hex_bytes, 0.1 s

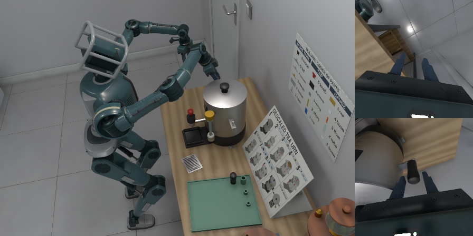R 78 1167 1406, 42 91 1, 1 -2 100, 45. L -88 1300 1771, 1 100 0, 52 -1 85, 44. Base. Camera 1432, -8 71 69, 99 11 0

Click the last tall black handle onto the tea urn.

7A17E673A800800800982800800800800800800986800800800
